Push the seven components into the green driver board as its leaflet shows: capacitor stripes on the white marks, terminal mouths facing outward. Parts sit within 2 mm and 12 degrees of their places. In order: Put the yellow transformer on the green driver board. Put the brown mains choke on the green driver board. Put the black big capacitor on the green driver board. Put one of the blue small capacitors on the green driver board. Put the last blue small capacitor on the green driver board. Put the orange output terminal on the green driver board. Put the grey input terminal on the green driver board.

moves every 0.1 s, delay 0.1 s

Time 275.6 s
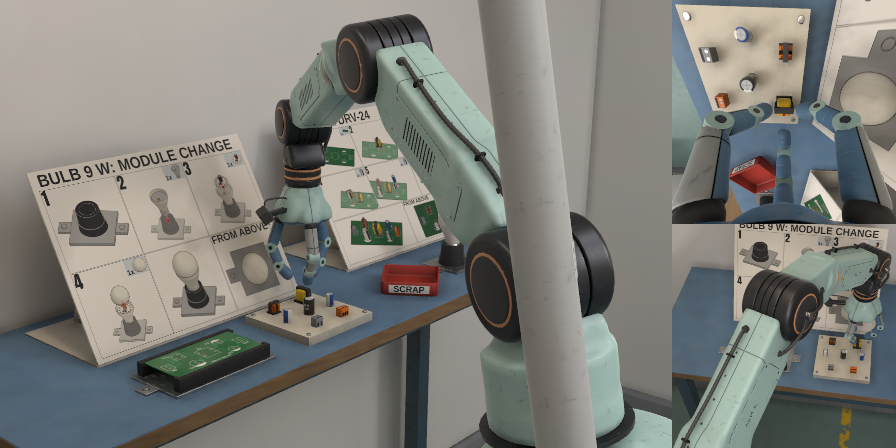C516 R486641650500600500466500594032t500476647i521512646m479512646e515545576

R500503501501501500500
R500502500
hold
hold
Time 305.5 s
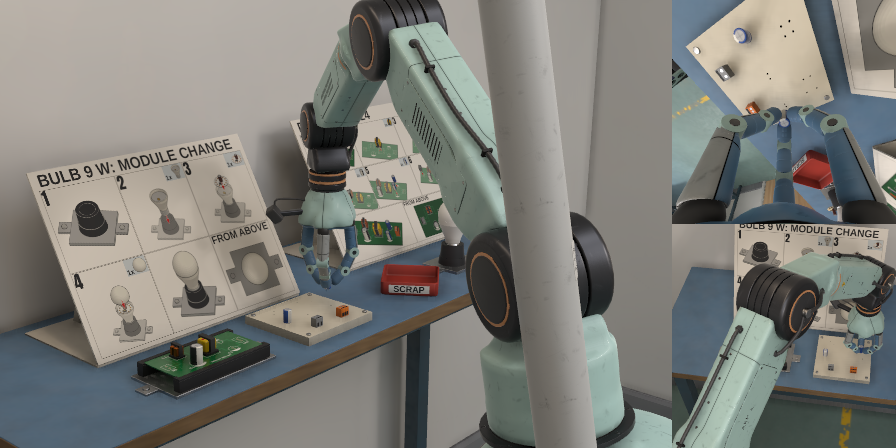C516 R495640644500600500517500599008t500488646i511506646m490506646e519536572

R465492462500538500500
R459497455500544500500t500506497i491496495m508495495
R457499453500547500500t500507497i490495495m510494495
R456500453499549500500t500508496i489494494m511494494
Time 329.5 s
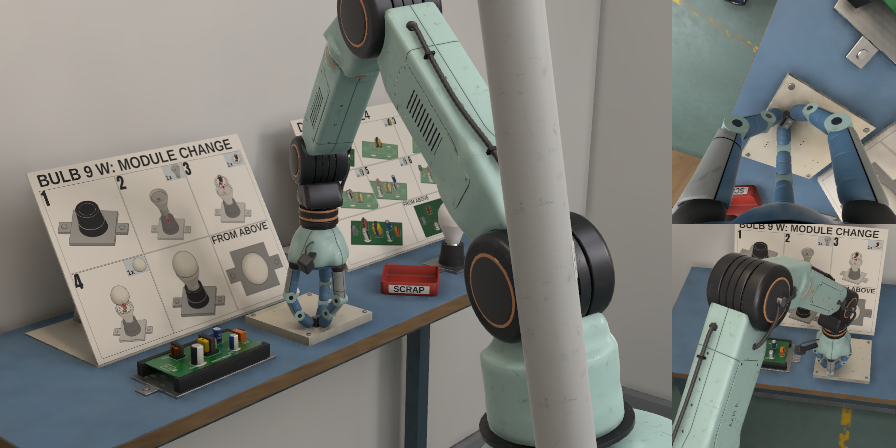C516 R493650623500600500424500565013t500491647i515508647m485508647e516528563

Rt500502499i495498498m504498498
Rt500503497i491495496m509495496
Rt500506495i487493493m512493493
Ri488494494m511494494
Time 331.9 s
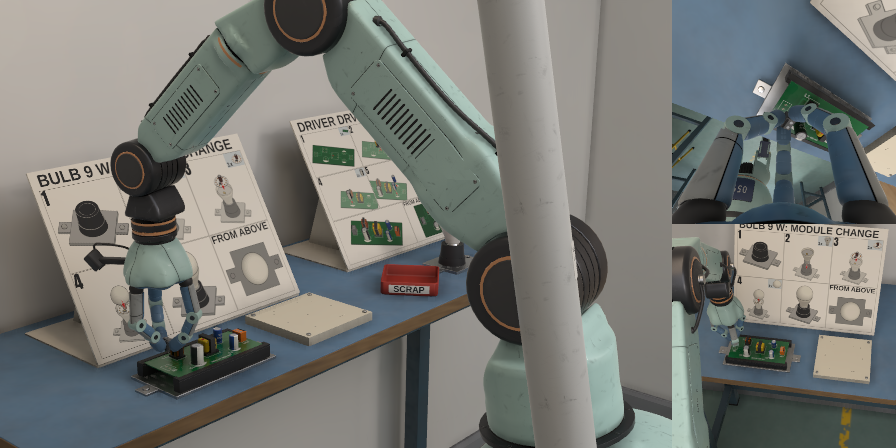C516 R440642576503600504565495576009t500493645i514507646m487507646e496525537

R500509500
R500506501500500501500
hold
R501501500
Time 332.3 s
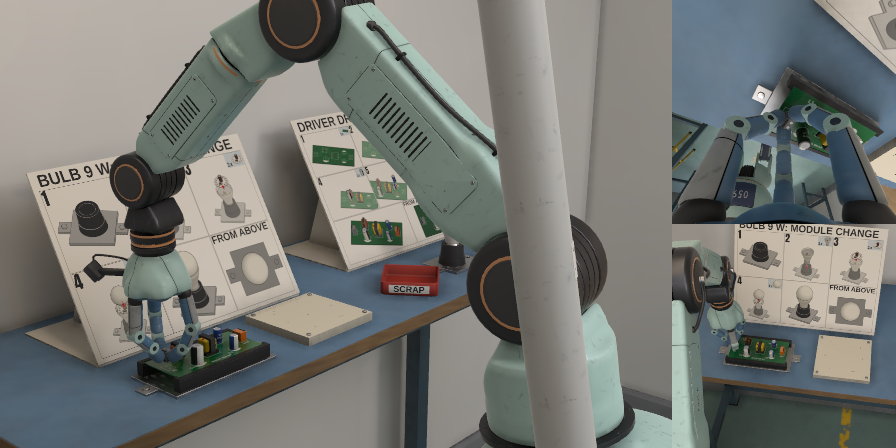C516 R440645576503600504565496575009t500493645i514507646m487507646e495527538

hold
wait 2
R500501500
R501503499500501500500t500505498i487497494m512496495
R501503499
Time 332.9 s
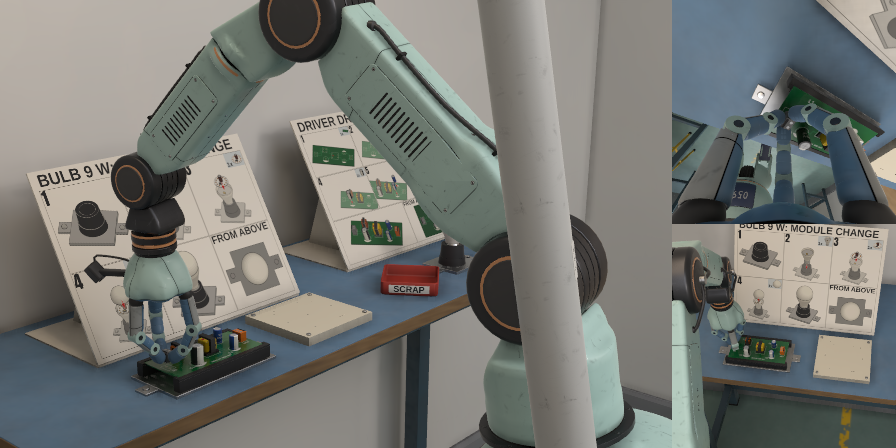C516 R440646576502600504565496576009t500493645i514507646m487507646e495527538

R501502500
R501502500
R501503500
hold
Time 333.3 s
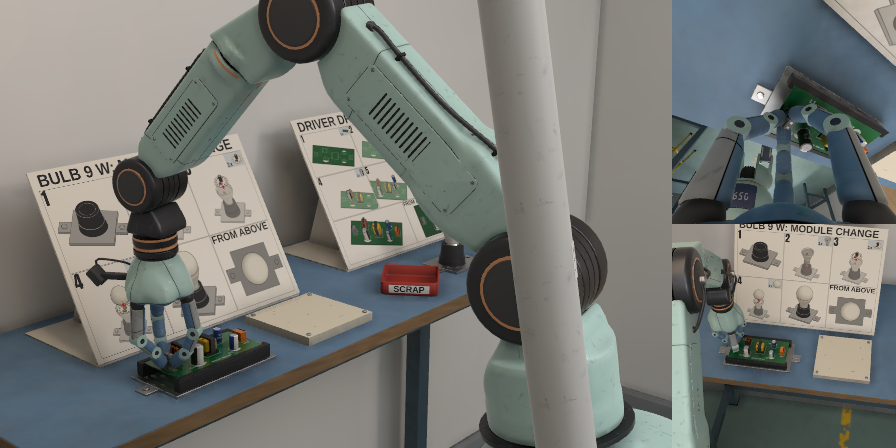C516 R441647576502600503566496575009t500493645i513508646m487507646e495527538

R500502500
R500502500
R499502500
hold
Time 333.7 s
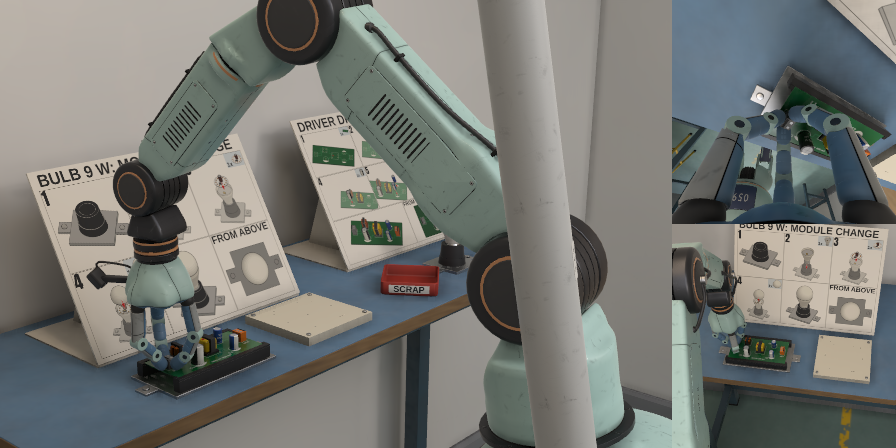C516 R441648576502600503566496575009t500493645i513507646m487507646e494528538

R500501500
hold
hold
Rt500502499i494498497m506498497
Rt500501500i499500500m501500500
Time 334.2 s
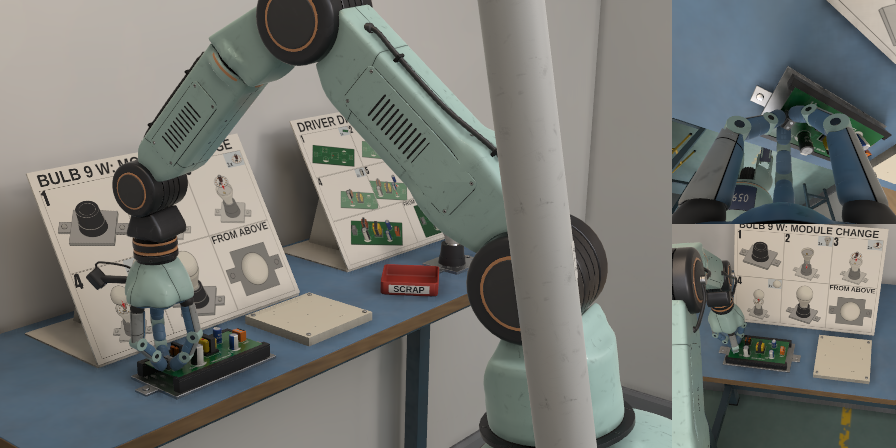C516 R441648576502600504566496575009t500493646i513508646m487507646e494528538

Rt500498500i502501500m498501500
Rt500496500i503502500m496502500
Rt500487500i507504500m493505500
Rt500488500i508505500m492505500
Rt500491501i508505501m492505501
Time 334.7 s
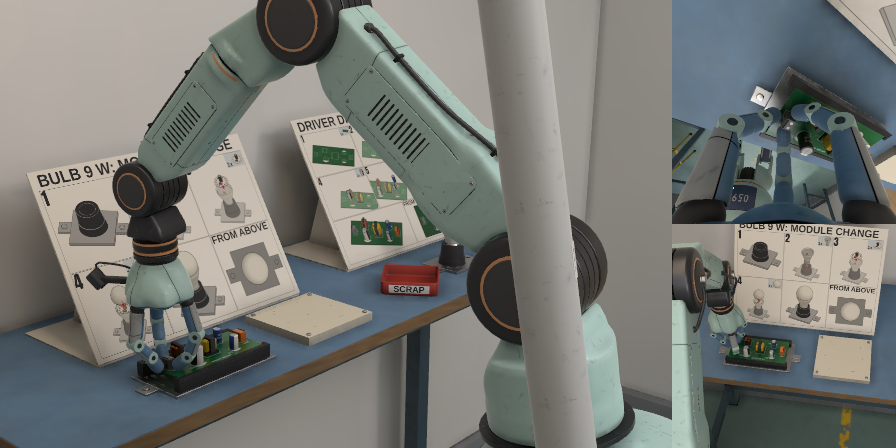C516 R441648576502600504566496575022t500484646i518510646m482510646e494528538

Ri506504501m494504501
R500498500i505503501
R500494500
R500487500i498499500m502499500
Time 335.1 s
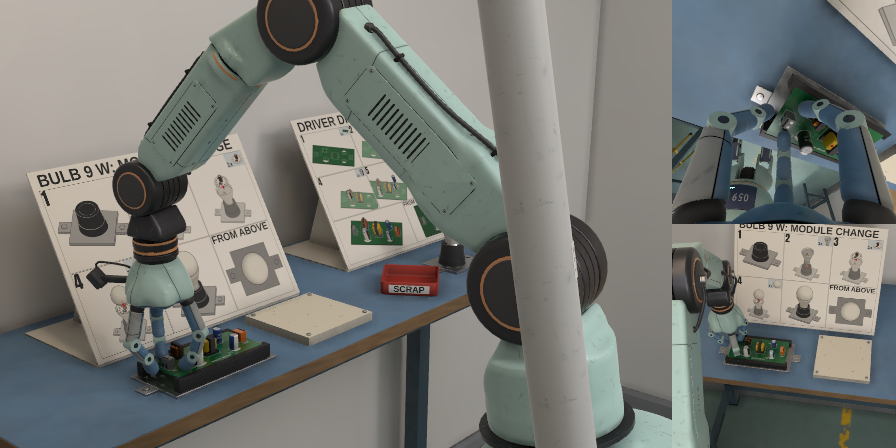C516 R441647576503600503566496575036t500479647i525514647m476514646e494528538

R500479500i494497500m505497500
R502472498t500485500i507504500m492504500
R505467493t500483500i511506500m489507500
R509465486500500499500
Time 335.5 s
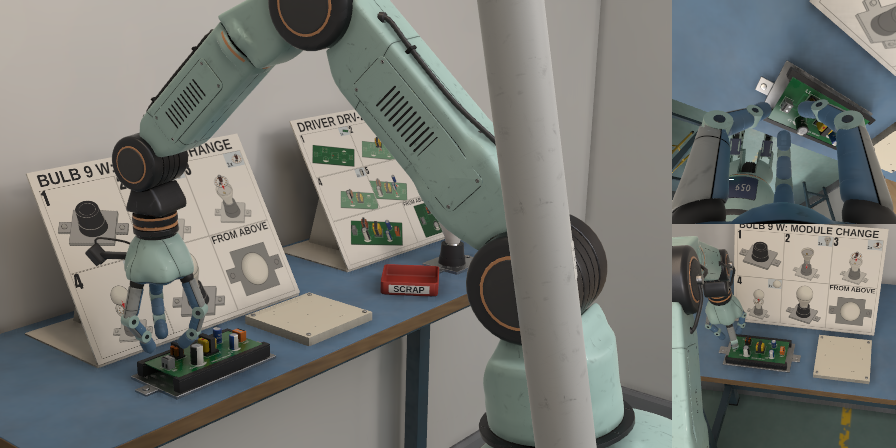C516 R441638575502600504566496575044t500470647i526515647m474515647e498523536

R513464480m495503500
R516467477t500498500
R517470476
R514476479
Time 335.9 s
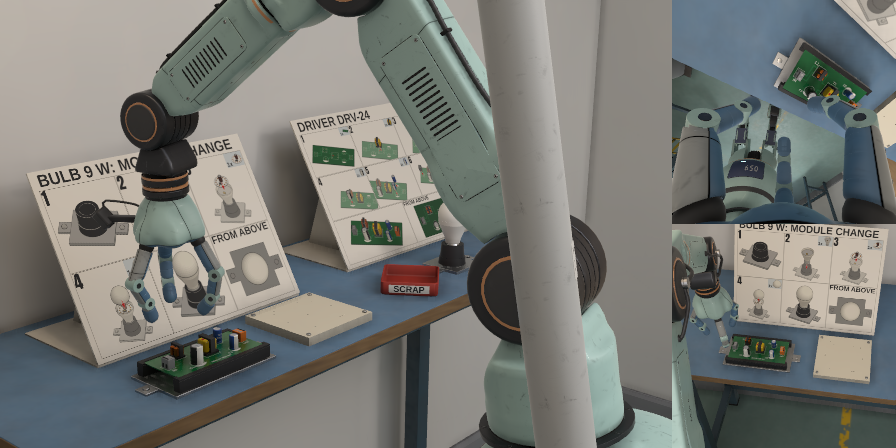C516 R447623567503600504566495575061t500461647i534519647m467519647e508514528

R511483484
R507491491
hold
R500500499
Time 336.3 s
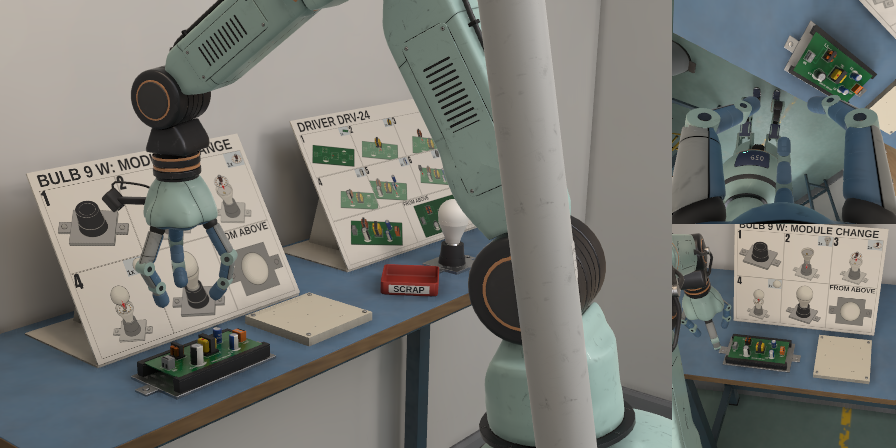C516 R452616561503600504566495575061t500461647i534519647m467519647e515508523

R499501500500500500500
R500500500
hold
hold
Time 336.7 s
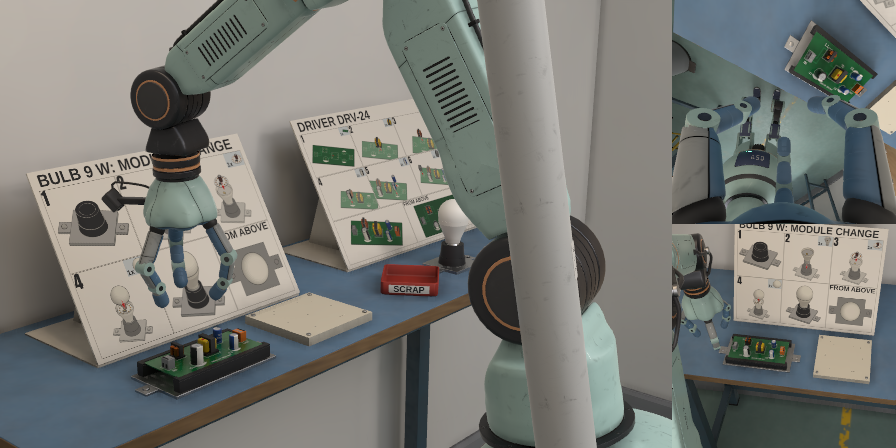C516 R452616561503600504566495575061t500461647i534519647m467519647e515508523

hold
hold
hold
hold
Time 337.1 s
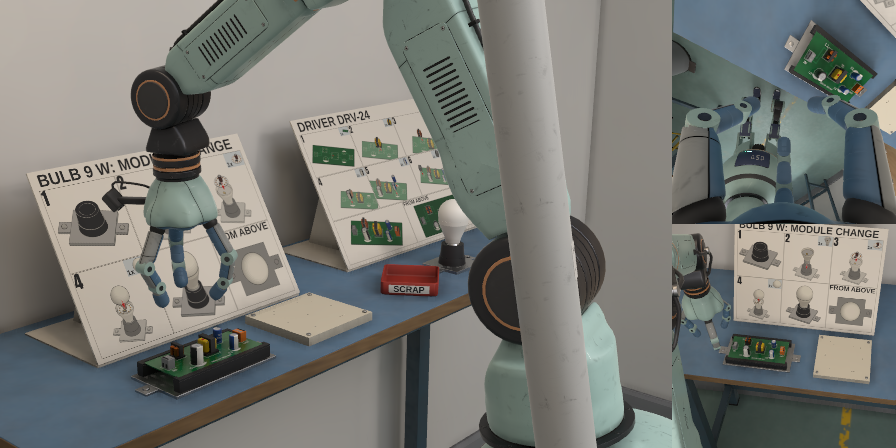C516 R452616561503600504566495575061t500461647i534519647m467519647e515508523

hold
hold
hold
hold
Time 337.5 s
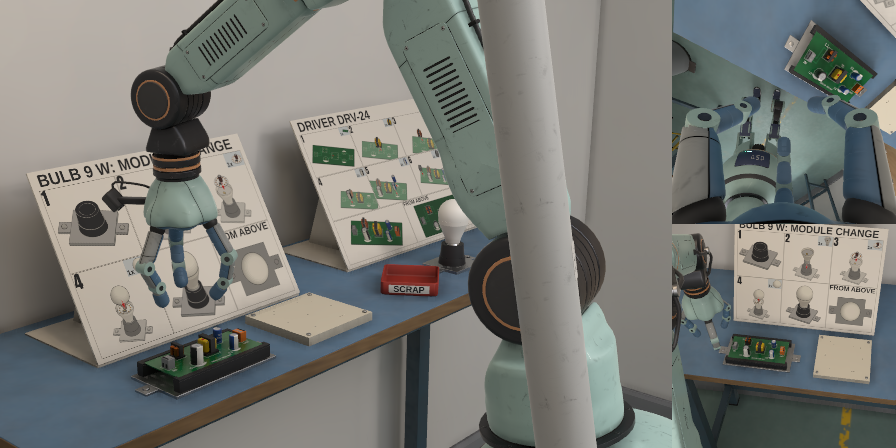C516 R452616561503600504566495575061t500461647i534519647m467519647e515508523

done
